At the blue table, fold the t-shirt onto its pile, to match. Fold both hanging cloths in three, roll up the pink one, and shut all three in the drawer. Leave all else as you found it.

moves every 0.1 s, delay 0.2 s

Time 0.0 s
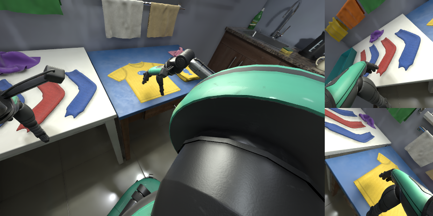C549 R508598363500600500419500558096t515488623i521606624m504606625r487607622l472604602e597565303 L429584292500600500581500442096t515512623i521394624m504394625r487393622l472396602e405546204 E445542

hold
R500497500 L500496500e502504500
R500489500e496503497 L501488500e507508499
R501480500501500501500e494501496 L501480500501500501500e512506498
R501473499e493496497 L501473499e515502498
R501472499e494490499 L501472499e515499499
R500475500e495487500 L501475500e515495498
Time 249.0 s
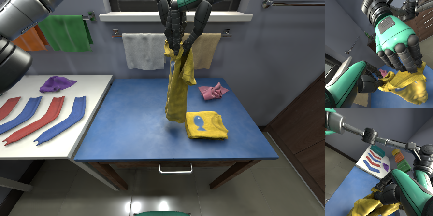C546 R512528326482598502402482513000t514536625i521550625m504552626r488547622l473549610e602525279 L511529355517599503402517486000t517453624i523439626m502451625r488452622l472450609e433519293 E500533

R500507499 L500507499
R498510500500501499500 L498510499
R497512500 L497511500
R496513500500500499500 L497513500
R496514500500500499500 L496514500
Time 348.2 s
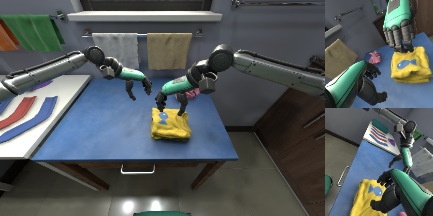C546 R511578323497600493407499537052t515513624i521580625m504580625r488581621l472583609e606540277 L477583351512599499415510449051t515486624i521420625m504420625r488420622l472418609e398544277 E500533

R529493512497518504500 L489494507496485497500
R529495512497518504500 L489495507496486497500
R527494512497517504500 L490494507496486497500
R525496512497516503500 L491495507497486497500
R523497512497516503500 L493496506497486497500
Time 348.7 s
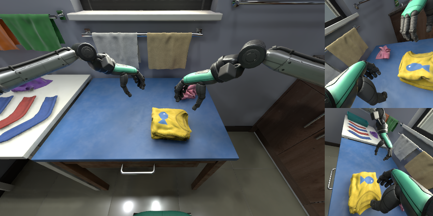C546 R524575328487599491422495562052t515513624i521580625m504580625r488581621l472583609e615538266 L472580355518598496430510430052t515486624i521420625m504420625r488420622l472418609e395541275 E500533

R521499512497515503500 L494497506497487497500
R520500512497514504500 L494498506497488497500
R519500512497514504500 L494498506497488497500
R518500512497514504500 L495498506497488496500
R518500513498514504500 L495497506497488496500
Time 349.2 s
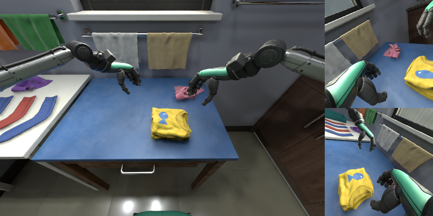C546 R536574334477597491444495583052t515513624i521580625m504580625r488581621l472583609e620538260 L468578358525597495450508414052t515486624i521420625m504420625r488420622l472418609e393540273 E500533

R518500514498514504500 L495497506497488496500
R517500514497513504500 L495498506497488496500
R517500514497513504500e502497496 L496498506497488496500
R517500515498514505500 L496499506498488495500
R516500515498514505500 L496498506498488495500
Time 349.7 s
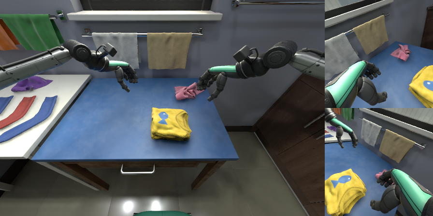C546 R544574341468594492465496594052t515513624i521580625m504580625r488581621l472583609e622538257 L466577361533594495470506405052t515486624i521420625m504420625r488420622l472418609e392540272 E500533

R515501515498514505500 L496499505497488495500
R515500516498513505500 L496498506497488495500
R515500517498513506500 L497499506498488494500e499497499
R514500517498514506500 L498500505498488494500
R513500516498514506500 L498499505498488494500
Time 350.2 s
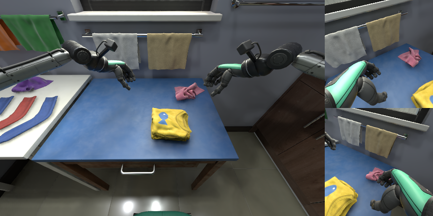C546 R552574350458591498489498599052t515513624i521580625m504580625r488581621l472583609e622538256 L465577365542591499491503400052t515486624i521420625m504420625r488420622l472418609e392540272 E500533

R512500515499512506500 L499500504498489494500
R508500511499508504500 L499500503499492496500
hold
hold
R500499499
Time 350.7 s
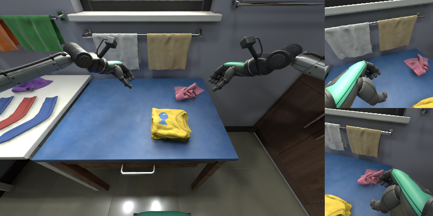C546 R557574357450587504508500600052t515513624i521580625m504580625r488581621l472583609e622539257 L464577367550586504508500400052t515486624i521420625m504420625r488420622l472418609e392540272 E500533

hold
B502499500
B508499500
B517499500
B524498500
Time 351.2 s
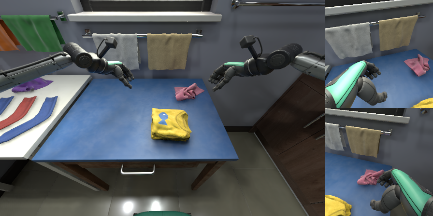C546 R557574357450587504509500600052t515513624i521580625m504580625r488581621l472583609e622539257 L464577367550586505509500400052t515486624i521420625m504420625r488420622l472418609e392540272 E500533

B530497501
B532497501
B532498501
B528498501
B522498501
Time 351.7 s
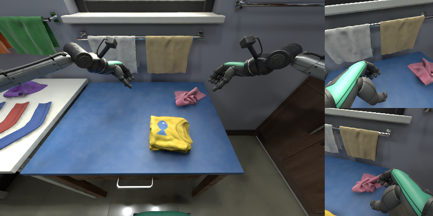C546 R557574357450587504509501600052t515513624i521580625m504580625r488581621l472583609e621539255 L464577367550586504509500400052t515486624i521420625m504420625r488420622l472418609e391540270 E500533

B514499500
hold
hold
hold
hold
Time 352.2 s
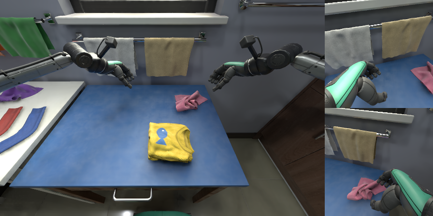C546 R557574357450587504509501600052t515513624i521580625m504580625r488581621l472583609e621539256 L464577367550586504509500400052t515486624i521420625m504420625r488420622l472418609e391540271 E500533

hold
hold
hold
hold
R498501504500502503500t500505500i500496500m500496500r500496500l500496500 L501501502500498497500t500495500i500505500m500505500r500504500l500505500
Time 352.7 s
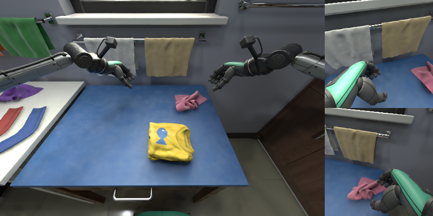C546 R557574357450587504509501600052t515513624i521580625m504580625r488581621l472583609e622539256 L464577367550586504509500400052t515486624i521420625m504420625r488420622l472418609e392540271 E500533

R497504509499505505500i500495500m500495500r500495500 L502503506499495495500r500505500
R495506512498507507500t500502500i501500500m500501500l500496500 L503505509498493493500i500502500m500501500
R494506513499508509500t500509499i500496500m500499500 L504505511499492491500t501485498i500506499m500503499
R493506515499509510500t500501500i500499500m500498500 L504506511499491490500t500498500i500502500m500501500
R493507516499510511500t500506499i500496500 L504506511499490489500t501491498i500506499m500505499
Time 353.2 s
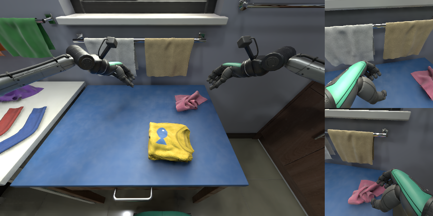C546 R556576361444583506515503599045t515517624i521577625m504578625r488576621l472578609e621540258 L465578370556583507516497401043t515481624i521424625m504423625r488424622l472422609e392541272 E500533

R493507517500511511500t500497500i500501500 L505507512500490489500t500507501i500498501m500500501
R493508518500512512500i500501500 L505508514500489488500
R492509519501512512500i500501500 L506508514501488488500
R491509519501513513500 L506508514501487487500m500499500
R491510519501513513500 L506509514502487487500
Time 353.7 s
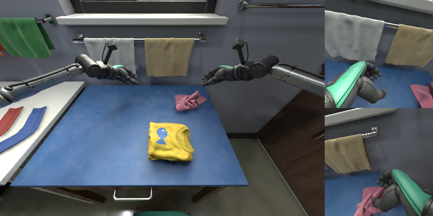C546 R552579370431570517532509594041t515519624i521575625m504575625r488576621l472578609e618543263 L468581377569570517532492406039t515480624i521425626m504425626r488424622l472422609e395545274 E500533

R491509520502514513500 L506508514502487487500
R491510520503514513500 L507508514503486487500
R490509519503514513500 L506508514503486487500
R491509518503514512500e488518509 L507508513504487487500e512520503
R491509517504513512500e486520508 L507507513504487488500e513521503
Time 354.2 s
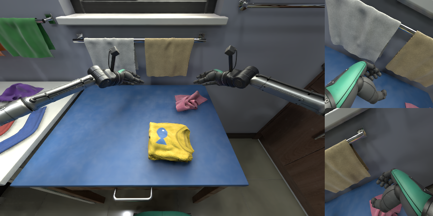C546 R547583381423553536550515585041t515519624i521575625m504575625r488576621l472578609e613549268 L472585385577553536550485415041t515481624i521425626m504425626r488424622l472422609e398553276 E500533

R491509517504513511500 L506508512504487489500e515523502
R491509516504513510500 L507507512504487490500
R492507515504512509500 L506506511504488490500
R493507514504511509500 L506506510504490491500
R494506512504510508500 L505505508504491493500
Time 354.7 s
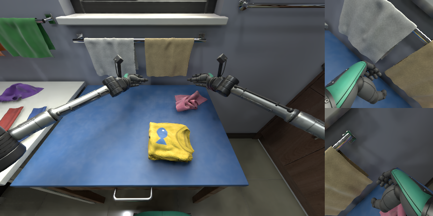C546 R542587390424537554563520575041t515519624i521575625m504575625r488576621l472578609e605560272 L474588391576536554563480425041t515481624i521425626m504425626r488424622l472422609e406564277 E500533

R495505510504508506500 L504504507503492494500
R497503505502505503500 L502502504502495496500
hold
R500499500
hold
